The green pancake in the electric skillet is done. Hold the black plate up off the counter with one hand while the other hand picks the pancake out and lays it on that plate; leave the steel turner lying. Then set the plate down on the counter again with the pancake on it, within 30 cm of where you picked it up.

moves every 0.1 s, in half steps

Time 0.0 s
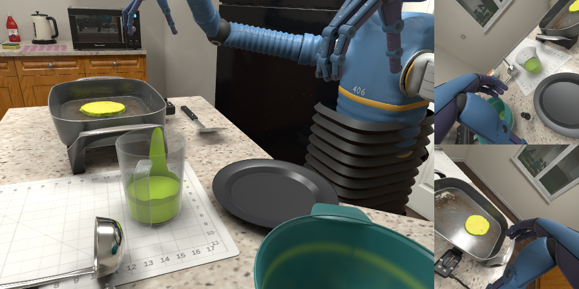C525 R454522503500600500407500463116t515473639i523611642m506611642r489611637e506529616 L559519365500600500593500537116t515527639i523389642m506389642r490388637e676541348

R502496504 L502496504
R508498496t500503501i500496500m500496500r500496500 L502500501503496500500t500497501i500504500m500504500r500504500
R519502482501500498500t500506502i500493500m500493500r500493500 L503504500507488498500t500494502i500507500m500507500r500507500
R533508465501500496500t500509502i500490500m500490500r500490500 L504512495512480497500t500491502i500510500m500510500r500510500
R545510449502500494500t500510501i500490500m500489500r500490500 L503518492515474497500t500490501i500510500m500511500r500511500
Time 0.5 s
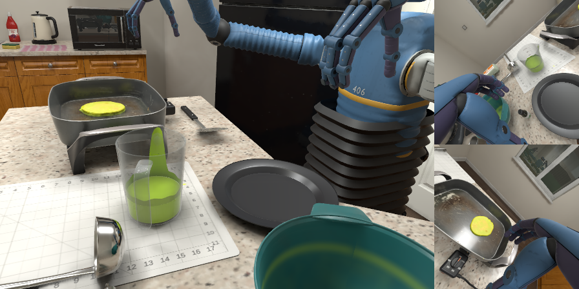C525 R458523498502600501407502463106t515481641i523602642m506602642r489603637e506529613 L560522365501600507588496546106t515519641i523398642m506398642r490397637e676541348

R553512438502500494500t500509503i500489500m500489500r500489500 L505520491518470496500t500491503i500511500m500511500r500511500
R558512436502500494500t500509501i500489500m500489500r500489500 L506520492519470495500t500491501i500511500m500511500r500511500
R558514436503500492500t500511501i500489500m500489500r500489500 L506520492519470495500t500489500i500511500m500511500r500510500
R556514437503500492500t500512500i500490500m500489500r500489500 L505520494519468495500t500488500i500511500m500511500r500510500
R556514437502500491500t500505499i500490500m500489500r500489500 L505520494518468496500t499495499i500511500m500511500r500511500
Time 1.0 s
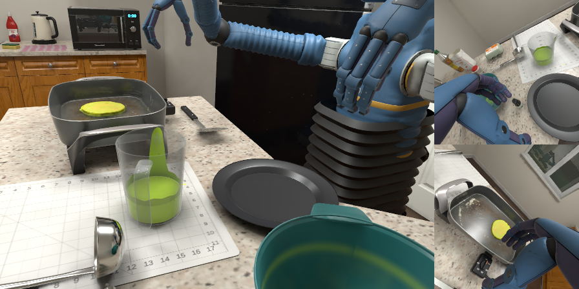C525 R472527482508600504407509463075t515496643i523586642m506586642r490587637e505528599 L561528363501597523573483566075t515504642i523414642m506414642r490413637e677543348

R558514436501500493500t500504500i500489500m500490500r500489500e502478446 L505522494518468496500t499496500i500511500m500511500r500511500
R558514436502500494500t500504498i500489500m500490500r500489500e505472445 L506522492519470495500t500496498i500505500m500505500r500505500
R558510439502500494500t500507499i500495500m500495500r500495500e503486437 L506522492519470495500t501493499i500505500m500505500r500505500
R558510436502500491500t500506500i500495500m500495500r500495500e507478439 L506520492518468496500t500494501e500510500
R555522436502500491500t500507501i500496500m500496500r500497500e508476441 L506530492519468495500t500495501e506518499
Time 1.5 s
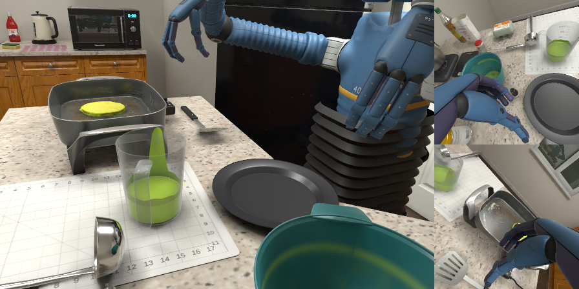C525 R489533462516599506408517464054t515503643i523572642m506573642r490573637e506523585 L562536361495591541548466580057t515498643i523426642m506426642r490424637e680545348

R555508436502500494500t500509501 L506518492521470496500t500495501e510504500
R558510439502500494500t500505501 L508520493519470495500t500496500
R559514437503500492500t500505500 L508522493519468495500t500499500
R558514436502500491500i500499500m500499500e516482431 L506522495518468496500t500496501i500503500m500502500
R556514435501500493500t500507501i500496499m500498499e521462438 L508522493518470496500t500498500i500501500m501500500
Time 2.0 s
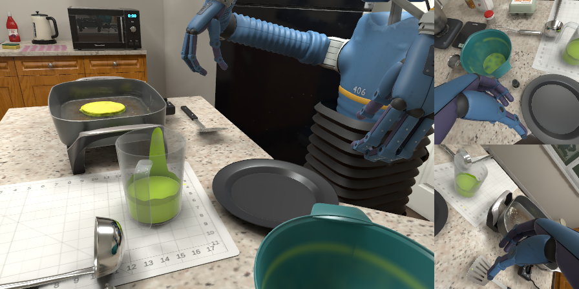C525 R504537444522597509410524464042t515512644i523569642m506570642r490571637e509518569 L563542359485582555523449583050t515492644i523427642m506427642r490425637e684546348

R556510437502500494500t499501500i500501500m500501500e525450441 L509522495519470495500t500496501i500502500m500501500
R555518439502500494500m500501500e523474434 L509522495519468495500t500500499i500498500m500499500
R551518438502500494500e521496430 L506520495518468496500
R544536443502500494500t500499500e517518429 L506526495519468495500t500501500
R537542445501500496500 L508522493521470496500t500501500
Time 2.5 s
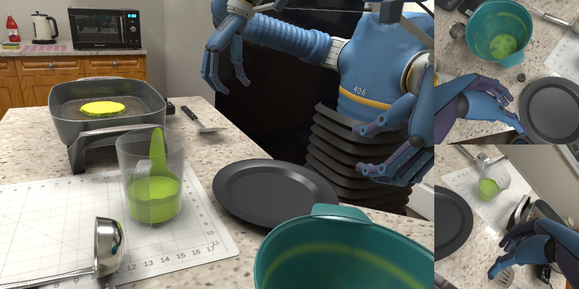C525 R517544427527596512411530465042t515513644i523570642m506570642r490571637e514512554 L564548357471572563497434575050t515491644i523426642m506426642r490425637e689548348

R531548453500500497500 L509520495519470495500
R525556458 L508522496519468495500
R517560465498500499500 L508522496519468495500
R512564469 L508522496518470496500
R509564472 L508522496518470496500
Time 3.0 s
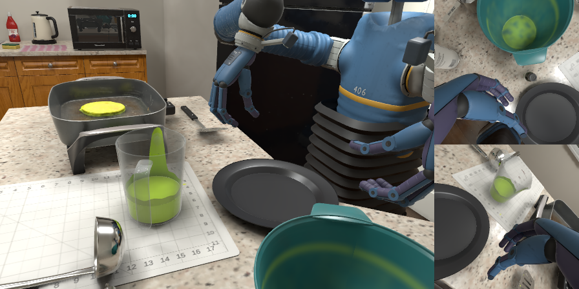C525 R522559417529595512412531465042t515512644i523570642m506570642r490571637e516519544 L565554355457563564477423560050t515491644i523426642m506426642r490425637e696548349

R508564473 L510524497519470495500
R507556478 L508518496518472496500
R506544482 L506514499512478497500
R503526490 L504506501508486499500
R501510498
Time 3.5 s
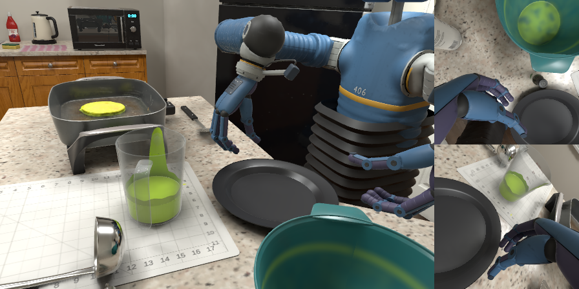C525 R523573411529595511412531465042t515512644i523570642m506570642r490571637e517526538 L566559354445556562463417541050t515491644i523426642m506426642r490425637e701548349

hold
hold
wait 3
R501492506 L501494506
R502492507 L501492506
hold
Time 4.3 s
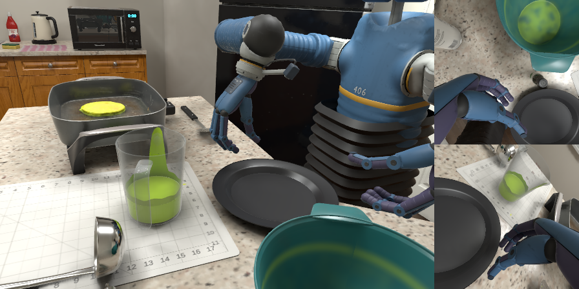C525 R523572411529595511412531465042t515512644i523570642m506570642r490571637e517526539 L566559354445556562463417542050t515491644i523426642m506426642r490425637e701548349

hold
hold
R502512501 L499500504
R500526503 L497504508
R499536502 L494510511502500501500
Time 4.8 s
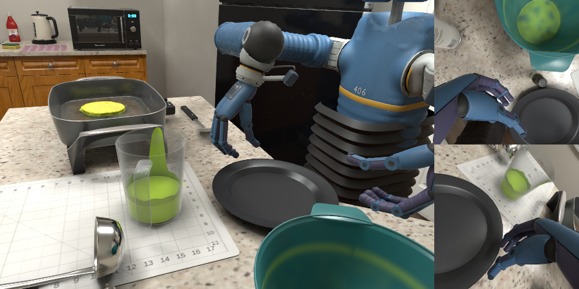C525 R523576412529595511412531465042t515512644i523570642m506570642r490571637e517528539 L565560355445556562463417542050t515491644i523426642m506426642r490425637e701549349

R498532503 L492512514
R500528503 L493512512503500502500
R501520506 L493510512
R501520506 L494510511
R501522506 L493508509502500501500
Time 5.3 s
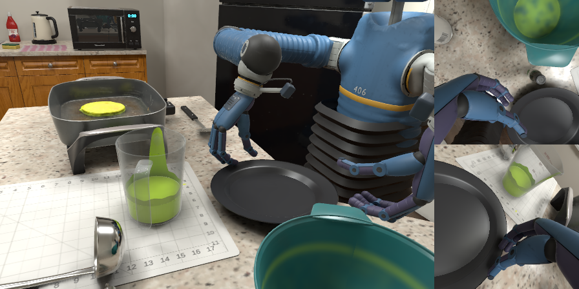C525 R523582412528595511411530464040t515512644i522565640m506570642r490571637e516531539 L563564357444554563464416540050t515491644i523426642m506426642r490425637e701549349

R502518504i501506502 L495504506
Ri501507503
Ri501509503
Ri502510504
Ri502511504
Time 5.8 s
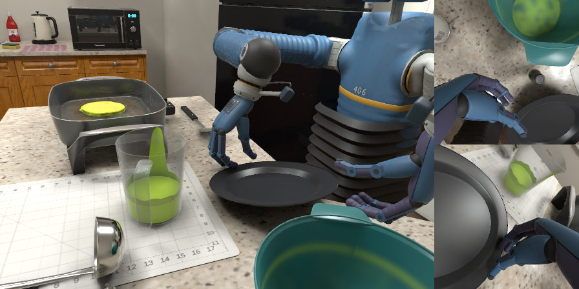C525 R523584412528595511411530465040t515513644i522565641m506570642r490571637e516532539 L562565358444553563465415539050t515491644i523426642m506426642r490425637e701550349

Ri502512504
Ri502512503
Ri502512503
Ri502512502
Ri502512502
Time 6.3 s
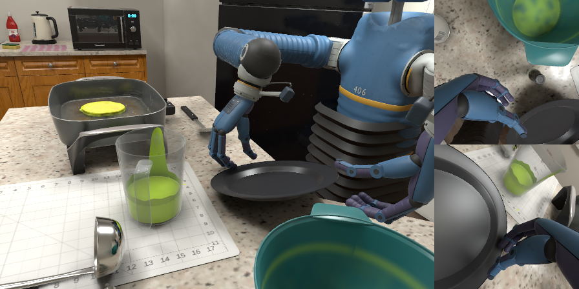C525 R523584412528595511411530465042t515513644i523569642m506570642r490571637e516532539 L562565358444553563465415539050t515491644i523426642m506426642r490425637e701550349

L499498504t500499500i500502500m500502500r500502500
Ri502511502 L489506514t500495500i500505500m500505500r500505500
L478516526i500505500m500505500r500505500
L469524534t500495500i500505500m500505500r500505500
Ri502509502 L463528537t500495500i500505500m500505500r500505500
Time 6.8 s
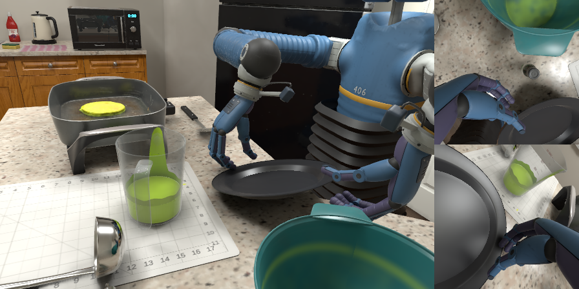C525 R523584412528595511411530465043t515513644i523571642m506570642r490571637e516532539 L557569363444553563464415539038t515485644i523432642m506432642r490431637e698552349

L462528539t500495500i500505500m500505500r500505500
L465528539t500495500i500505500m500505500r500505500e467510497
L465528539t499500500i500505500m500505500r500505500e471512498
L469522534i500505500m500505500r500505500
Ri501509501 L480510522t500502500i500505500m500505500r500505500
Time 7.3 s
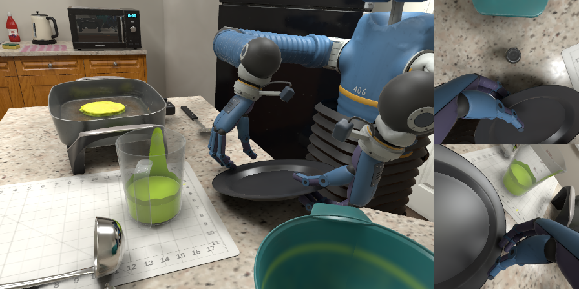C525 R523584412528595511411530465043t515513644i524571642m506570642r490571637e516532539 L548577372444553564464415539027t515482644i523440642m506440642r490439637e690555348

Ri501508501 L493496512i500505500m500505500r500505500
L499488504i500505500m500505500r499500500
Ri501508502 L500488503i500501500m500501500r500501500
Lt500488501i499505498m500503498r500502499
Ri501507502 Lt501477500i498510495m500506496r500504499
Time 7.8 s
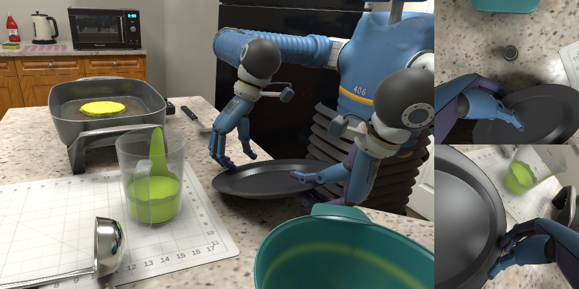C525 R523584412528595511411530465043t515513644i523571642m506570642r490571637e516532539 L547576372444553563464415540021t515478645i523443643m506442643r489440638e688555348

Lt501469498i498515493m500509495r500505498
Ri501506502 Lt501478498i498516493m499511495r500507497
R503498502t500501500i500502501m500499500r500498500 Lt501480497i497520492m499514495
R501478508i500501500m500500501r500497500 L502492501
R499452514t500508501i499496499m500498500r500497500 Lr501506498
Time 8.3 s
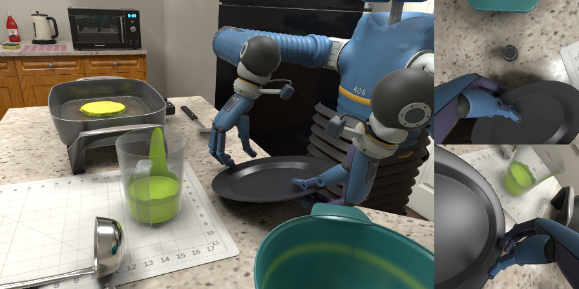C525 R522581412528595511412530465042t515513644i523572642m506570642r490569637e516531540 L547577372445555563463416541009t515467645i523443642m506443643r489442637e688555348

R498418522t501518501i499489497m500495498
R498396526t501527500i498484496m500492497 L504490505
R492388529m500492498 L506488505504500508500
R483392532499500502500t499486499i501505503m500502502e503458512 L508484503506500512500
R463404537498498506500e500464520 L508480503509500515500
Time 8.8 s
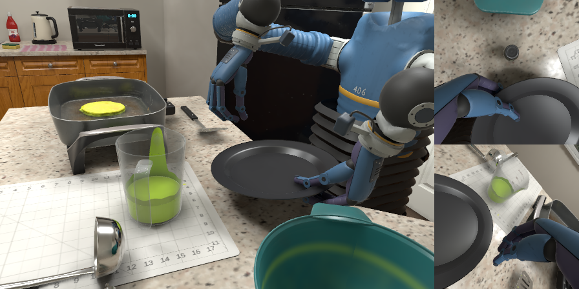C525 R519555419527596510411529464019t515528645i522561641m506564641r490568637e515519545 L548574372442550564468414539004t515464645i523445642m506446642r490444637e690555348

R441420543497498508500i501509503 L508478503509500515500
R419448546496498512500 L509476505509500515500
R408468547493496515500 L509474505508500516500
R403488546492494517500 L511480506508500516500
R402496545492494517500 L508482503507500513500t499485498m500509496r500503499
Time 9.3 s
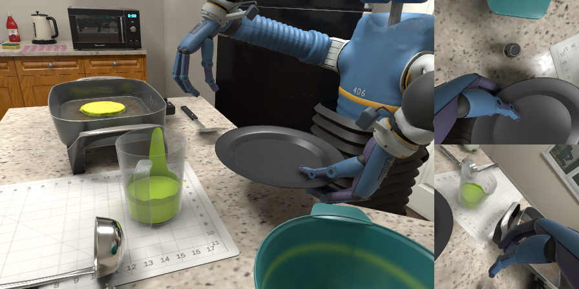C525 R498546429517598507410518460035t514516644i523567642m506567642r490568637e512514558 L549570373437540566478409534003t515464645i523445642m506446642r490444637e698554349

R400498544492496517500 L506486502505500509500
R400498544492496517500 L503492502
R402498545492496517500 L500494503503500502500
R402496545492496517500 L500494503
R403498546493496515500 L503494502503500502500
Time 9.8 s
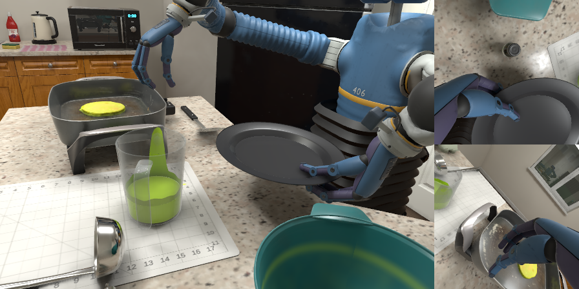C525 R471546440502600500410502456035t514516644i523567642m506567642r490568637e508516572 L550569373435536567481407532003t515464645i523445642m506446642r490444637e700553349

R404500545493496512500 L503494502
R407500544494498511500
R409502546495498509500
R412504545
R414506545499500504500
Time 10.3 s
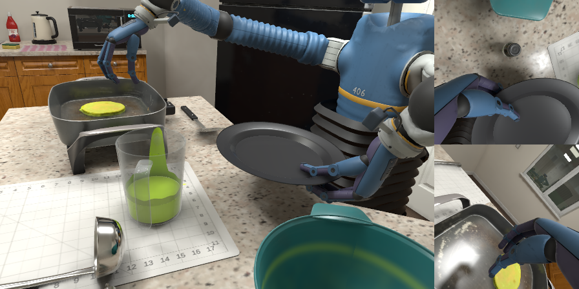C525 R445548451494600496412493454035t514516644i523567642m506567642r490568637e506520581 L550569373435536567481407532003t515464645i523445642m506446642r490444637e700553349

R417506545
R417508545498500503500
R419508546
R420506544
R431504540500500500500
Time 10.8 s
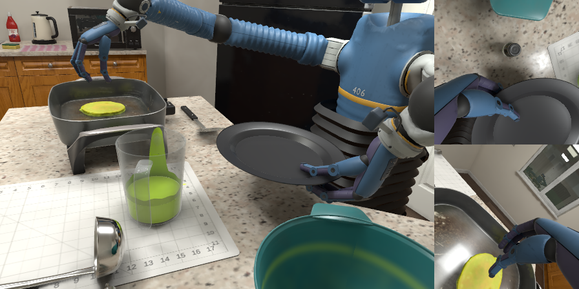C525 R423550462492600496412491454035t514516644i523567642m506567642r490568637e506523583 L550569373435536567481407532003t515464645i523445642m506446642r490444637e701553349

R445504531
R471502518
R491498508
R502494504
hold
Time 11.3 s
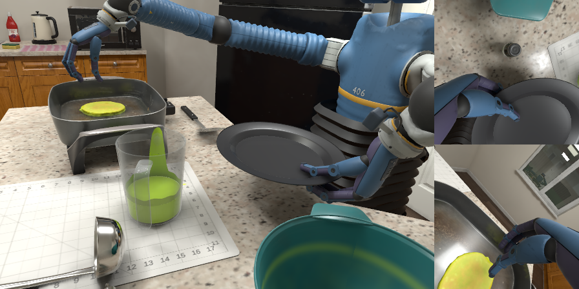C525 R415551466493600496412492454035t514516644i523567642m506567642r490568637e506525582 L550569373435536567481407531003t515464645i523445642m506446642r490444637e701553349

hold
hold
R502516504498504506500 Lm500509495r500503500
R504536505495508509500
R505552506494510511500
R504556505493512512500
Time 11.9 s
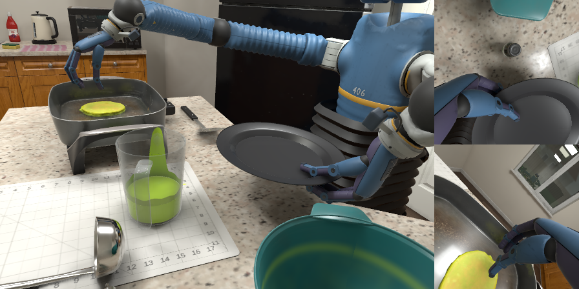C525 R415558466487599494410486458035t514516644i523567642m506567642r490568637e505528586 L550569373435536567481407532003t515464645i523445642m506446642r490444638e701553349

R504554505494510511500 Lt501485498r500504499
R505544504497506508500
R503528502
R502520504
R502510504
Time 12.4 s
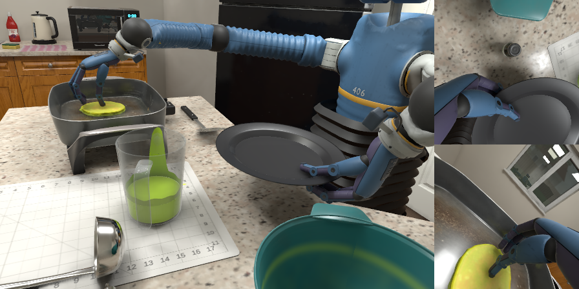C525 R415569466481598492409479463035t514516644i523567642m506567642r490568637e504533590 L550569373435536567481407531003t515464645i523445642m506446642r489445638e701553349

Rt501500500
Rt501499500 Lr500505499
hold
R502500504t501498500i500501500m500501500r500501500
R512500507t500493500i500505500m500505500r500505500
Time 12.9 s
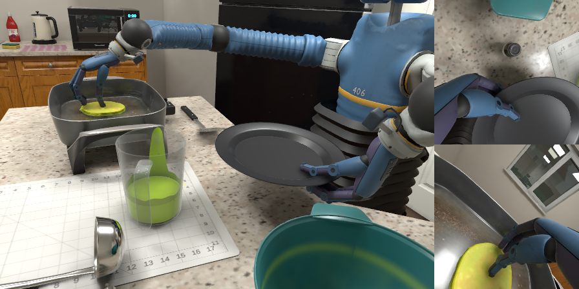C525 R415570466481598492409480463035t515517644i523567642m506567642r490568637e504533590 L550569373435536567481407531003t515464645i523445642m506446642r489446638e700553349

R524500511501500498500t500488499i500508500m500508500r500508500 Lt500485498r501505498
R532498515501500496500t500484498i500509500m500509500r500509500
R532500515502500494500t500485498
R525502514506500489500t501489498
R520504510507500485500
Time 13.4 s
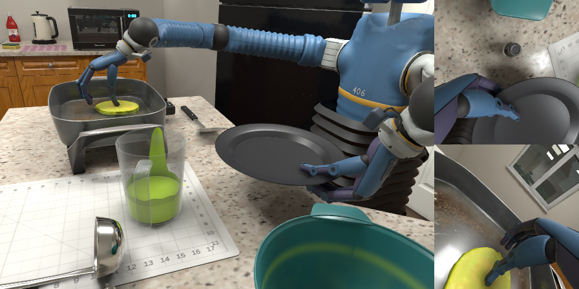C525 R421570469484599494409483463059t515503643i523577642m506577642r490578637e504532593 L550569373435536567481407532003t515464645i523445642m506446642r490446638e701553349

R517506508506500482500
R515506507508500481500t500499500
R512506507508500481500t500501500
R509508505508500481500t499502500
R504508505508500481500t500503500
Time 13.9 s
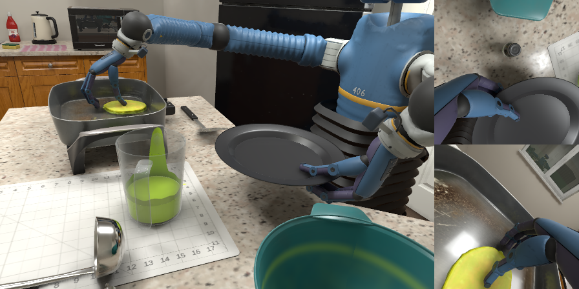C525 R425571470501600500407501463061t515501643i523577642m506577642r490578637e504532589 L550569373435536567481407531003t515464645i523445642m506446642r490446638e700553349

R500508503506500482500t500502500
R502508501506500489500t499502500
R500504503502500497500
Rt499502500
R502502504
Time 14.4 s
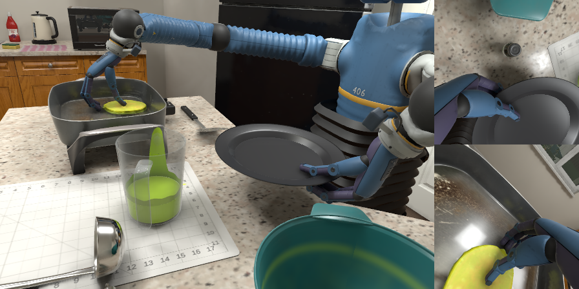C525 R426573471512599505408512463057t515504643i523577642m506577642r490578637e504532584 L550569373435536567481407532003t515464645i523445642m506446642r490446638e700553349

R503502502500500500500t500502500i500498500m500498500r500498500 Li497517493m499508496
R503502502500500497500t500505501i500494500m500494500r500495500
R505502504502500494500t500508501i500491500m500491500r500492500
R505502504503500492500t500511501i500490500m500490500r500490500
R506502505503498492500t500512501i500494500m500494500r500495500
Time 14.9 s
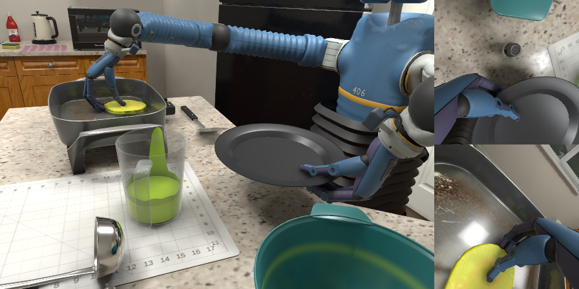C525 R426573471516599506408517464045t514509644i523568643m506570643r490570637e505531582 L550569373435536567481407531003t515464645i522445642m506446642r490446638e700553349

R506502505503498492500t500502500i500495499m500494499r500495500
R506502505503500492500t501510501i500493498m500495498r500494500
R506504505503500492500t501521501i499488496m500492497r500493500 Lt499485497m500508497r500505498
R506502505503500492500t502532501i498485495m500491497
R506502505503500490500t501531500i498486495m500491497r500496500
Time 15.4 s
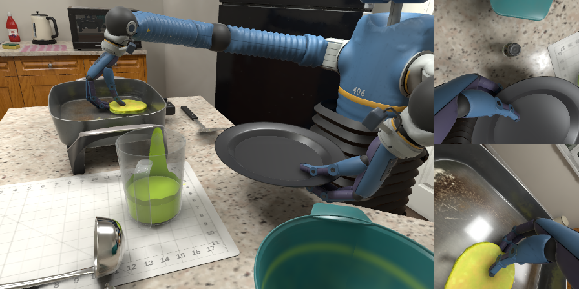C525 R428573471523597509410525464029t515517645i522559640m506564641r490563638e505531579 L550569373435536567481407532003t514464645i522445642m506446642r490446638e700553349

R506502502503500490500i499489497m500492498r500495499
R505506504505500491500t501519499i500493499m500494499r500494499
R505506504503500492500t501512500i500496500m500495500r500493499
Rt501508500i500497501r500493500
Rt501506500i500498501m500497500
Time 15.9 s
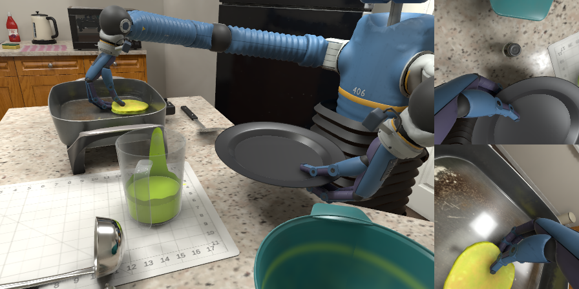C525 R428573472530595512412532465021t515521645i522556641m506559641r489557638e506531574 L550569373435536567481407531003t514464645i522445642m506446642r490446638e700553349

Rt500505500i500499500m500498500
Rt500504500i500499500
R503502502501500498500t500506501i500498500
R505500504503500492500t500516500i499493498m500495499r500497499
R508498503505500486500t501527499i498488495m500493497
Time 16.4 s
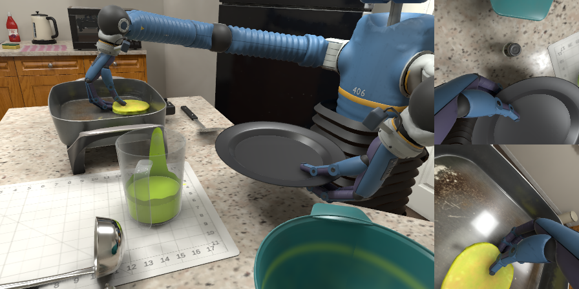C525 R429573472533593513413536466020t515521645i523555641m506558641r489555638e506531573 L550569373435536567481407531003t514464645i522445642m506446642r490446638e701553349

R509496505506500482500t501532498i498487494m499492497
R509496505506498482500t501530498i498487496m499492498r500496499
R505498504505498486500t502527497i499487496m500492498r500494499
R503498502503500492500t502526497m500491498
R502498501502500494500t502526497i498486495m500491498r500495499
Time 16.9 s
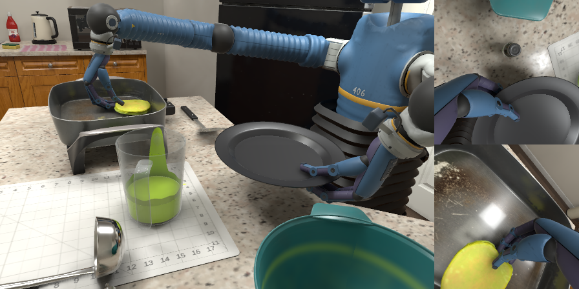C525 R430572472544588518418547468006t515530645i523550640m506553641r489551638e508530564 L550569373435536567481407531003t514464645i522445642m506446642r490446638e701553349

R502498501502500494500r501495499
R502498501t502524497i497488496
R503496502500500497500t502522498i498489496
R505488504t501520498i498490496m500494498r500497500
R506480505t501518498i498491496
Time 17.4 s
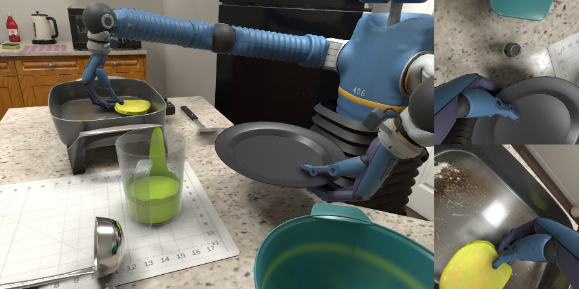C525 R430572472547587518419550468005t515530645i523550641m506552641r490549638e509530560 L550569373435536567481407531003t514464645i522445642m506446642r490446638e701553349

R506474505t501516498
R508476503t501515499i499492497m500495499r500498499
R506484505t501514499r500498499
R505492504t501511499i499494498
Rt500509500i499495499m499496499r500498500
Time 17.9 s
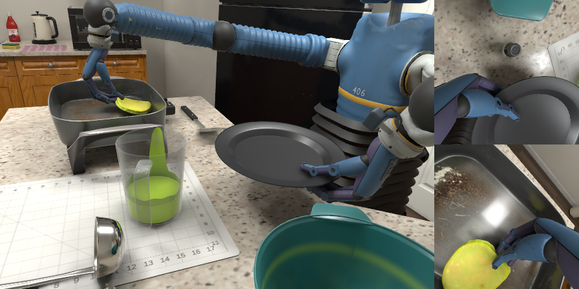C525 R430568472546587518419550468005t515530644i523549641m506551642r489547638e509528561 L550569373435536567481407531003t514464645i522445642m506446642r490446638e701553349

Rt500506500i499496499m499497499r500498500
Rt500505500i500496499r500498500
Rt500503500i500497499m500498500
R502498504500500503500t500497500i500504500m501505500r500507501
R500500503498500506500t500485500i500518501m501518501r500516500
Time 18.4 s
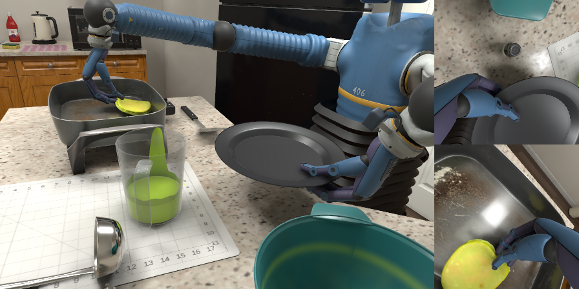C525 R430568472545587518419549468009t515528644i523552642m506553642r489549638e509528561 L550569373435536567481407531003t514464645i522445642m506446642r490446638e701553349

R500502503497500508500t500478499i500523500m500522500r500529500
R499502504497500508500t500480499i499520499
R500498503497500508500i500513499m500512499 Li498516493m500507497
R500496500495500509500i500506500m500506500r500506499
R500494503496500512500
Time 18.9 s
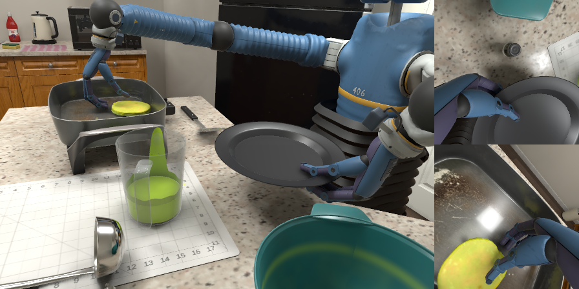C525 R429569472539591516416542467056t515506644i523577642m506577642r489575638e507529566 L550569373435536567481407531003t514464645i522445642m506446643r490446638e701553349

R501494506495500514500
R502492504493500515500
R502492504493500515500i500499500
R503490502493500512500
R503488502493500512500
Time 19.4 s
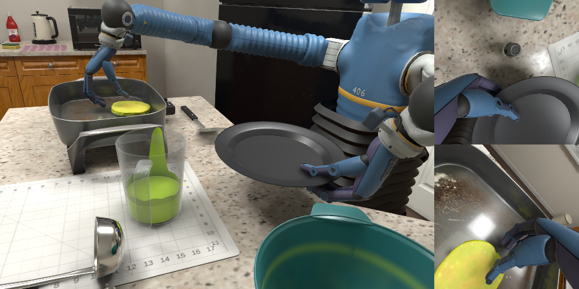C525 R428568472526596510411528465056t515506644i523577642m506577642r489577637e506528576 L550569373435536567481407531003t514464645i522445642m506446643r490446638e701553349

R503488502495500514500
R503490502495500514500
R502490504495500514500
R502490504494500511500
R502492504497500508500
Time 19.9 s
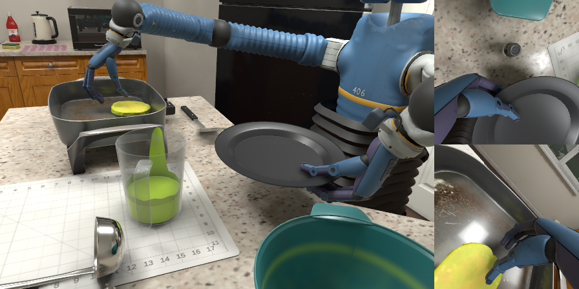C525 R428566471516599506408517464056t515506644i523577642m506577642r489577637e505528583 L550569373435536567481407531003t514464645i522445642m506446643r490446638e701553349

hold
hold
hold
R516504492499500502500
R529512485498500503500
